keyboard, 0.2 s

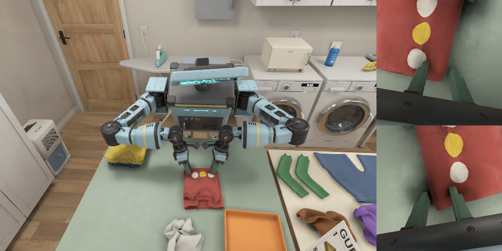R -10 849 708, 27 94 -22, -1 -23 -97, 36. L 116 849 707, -25 94 -22, 1 23 97, 36. Base. Camera 869, -1 62 78, 100 1 0

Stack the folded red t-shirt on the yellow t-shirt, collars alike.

-
